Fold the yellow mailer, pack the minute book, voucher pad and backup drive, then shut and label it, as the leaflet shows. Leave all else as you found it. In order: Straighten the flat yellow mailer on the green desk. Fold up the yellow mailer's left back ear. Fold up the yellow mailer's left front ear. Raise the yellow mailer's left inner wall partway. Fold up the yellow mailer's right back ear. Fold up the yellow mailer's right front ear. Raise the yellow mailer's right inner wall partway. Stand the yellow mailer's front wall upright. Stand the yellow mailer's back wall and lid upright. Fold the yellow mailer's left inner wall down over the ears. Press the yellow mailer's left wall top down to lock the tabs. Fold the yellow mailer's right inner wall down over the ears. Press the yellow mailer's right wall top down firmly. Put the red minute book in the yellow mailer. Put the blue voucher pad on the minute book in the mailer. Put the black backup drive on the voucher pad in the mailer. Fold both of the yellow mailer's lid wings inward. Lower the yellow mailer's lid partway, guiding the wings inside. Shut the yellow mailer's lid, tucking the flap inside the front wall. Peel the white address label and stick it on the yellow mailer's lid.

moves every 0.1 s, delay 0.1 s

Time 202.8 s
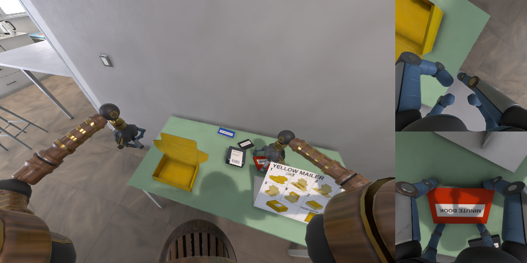C549 R617710359500600500424500565149t500412680i583498678m497581679r419501679e651618262 L398670367508600502443506418014t500499678i534500632m500466632r466500632e342612275

Rr513497500
Rr512497500
Rt500506501i486504501m505488501r511497501
Rt500503500i488504501m505491500r508496500
R500500499t500502500i490504501m506492500r506496500
R500498498m506493500
R500490498e503493503
R499480499t500504500m506492500r507496500
R496469498500501500500t500505500i488505500m506491500r508495500
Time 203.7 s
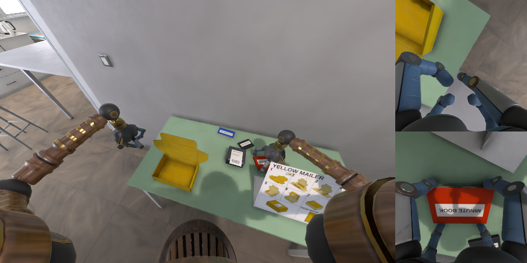C549 R617708358500600500424500565150t500411679i584497679m498581679r419501679e652617261 L398670366508600501443506418014t500499678i534500632m500466632r466500632e341611275

R492460496
R485455494500501500500t500505501m507491500
R479453492e507483506
R476452490499502500500i488506500e506483508
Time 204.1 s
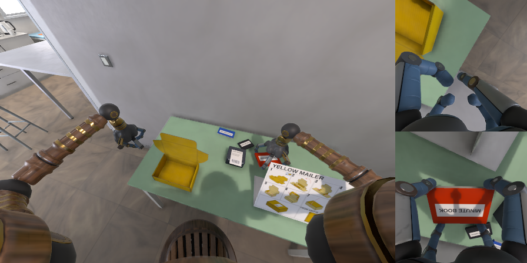C549 R614693357500600501425500566150t500412679i583497679m498581679r419500679e655612261 L398670366508600501443506418014t500499678i534500632m500466632r466500632e341612275

R475452490e505484510
R474452490500501500500t500506500i487506500m508490500r509494500e504483512
R474452490500502501500
R474451490499502501500
